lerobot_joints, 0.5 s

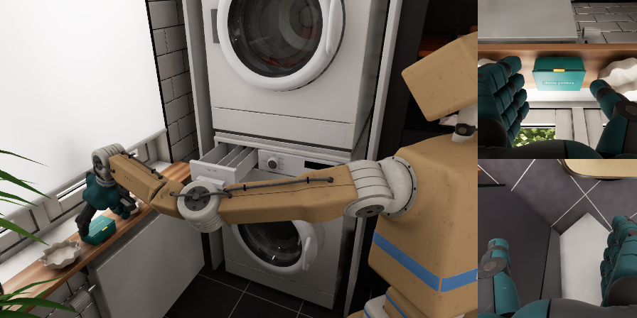R joints 2 5 115 5 -110 -87, 372 -258 494, 0 0 -100, 0 100 0, 156, tips 0 -96 181, 43 93 184, 14 93 184, -14 93 184, -43 93 184. L joints 39 75 43 56 -76 -79, 542 853 792, 31 30 -90, -71 71 -1, 106, tips 0 68 181, 43 -65 184, 14 -65 184, -14 -65 184, -43 -65 184. Torso joints 293. Camera -418 663 1424, 85 -25 -46, -31 -95 -5
{"right_j1.pos": 2.0, "right_j2.pos": 5.0, "right_j3.pos": 115.3, "right_j4.pos": 5.2, "right_j5.pos": -109.6, "right_j6.pos": -87.2, "right_grip.pos": 100, "right_thumb_x.pos": 0.0, "right_thumb_y.pos": -95.8, "right_thumb_z.pos": 180.6, "right_index_x.pos": 42.7, "right_index_y.pos": 92.9, "right_index_z.pos": 183.7, "right_middle_x.pos": 14.2, "right_middle_y.pos": 92.9, "right_middle_z.pos": 183.7, "right_ring_x.pos": -14.2, "right_ring_y.pos": 92.9, "right_ring_z.pos": 183.7, "right_little_x.pos": -42.7, "right_little_y.pos": 92.9, "right_little_z.pos": 183.7, "left_j1.pos": 38.8, "left_j2.pos": 75.2, "left_j3.pos": 43.2, "left_j4.pos": 55.9, "left_j5.pos": -76.1, "left_j6.pos": -79.1, "left_grip.pos": 68, "left_thumb_x.pos": 0.0, "left_thumb_y.pos": 67.7, "left_thumb_z.pos": 181.1, "left_index_x.pos": 42.7, "left_index_y.pos": -64.5, "left_index_z.pos": 183.8, "left_middle_x.pos": 14.2, "left_middle_y.pos": -64.5, "left_middle_z.pos": 183.8, "left_ring_x.pos": -14.2, "left_ring_y.pos": -64.5, "left_ring_z.pos": 183.8, "left_little_x.pos": -42.7, "left_little_y.pos": -64.5, "left_little_z.pos": 183.8, "t1.pos": 292.7}

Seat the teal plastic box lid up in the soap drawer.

{"right_j1.pos": 1.9, "right_j2.pos": 5.0, "right_j3.pos": 115.4, "right_j4.pos": 5.3, "right_j5.pos": -109.6, "right_j6.pos": -87.2, "right_grip.pos": 100, "right_thumb_x.pos": 0.0, "right_thumb_y.pos": -95.8, "right_thumb_z.pos": 180.6, "right_index_x.pos": 42.7, "right_index_y.pos": 92.8, "right_index_z.pos": 183.7, "right_middle_x.pos": 14.2, "right_middle_y.pos": 92.8, "right_middle_z.pos": 183.7, "right_ring_x.pos": -14.2, "right_ring_y.pos": 92.8, "right_ring_z.pos": 183.7, "right_little_x.pos": -42.7, "right_little_y.pos": 92.8, "right_little_z.pos": 183.7, "left_j1.pos": 45.3, "left_j2.pos": 70.7, "left_j3.pos": 32.0, "left_j4.pos": 50.1, "left_j5.pos": -71.0, "left_j6.pos": -85.2, "left_grip.pos": 62, "left_thumb_x.pos": 0.0, "left_thumb_y.pos": 61.7, "left_thumb_z.pos": 181.1, "left_index_x.pos": 42.7, "left_index_y.pos": -57.5, "left_index_z.pos": 183.8, "left_middle_x.pos": 14.2, "left_middle_y.pos": -57.5, "left_middle_z.pos": 183.8, "left_ring_x.pos": -14.2, "left_ring_y.pos": -57.5, "left_ring_z.pos": 183.8, "left_little_x.pos": -42.7, "left_little_y.pos": -57.5, "left_little_z.pos": 183.8, "t1.pos": 292.8}
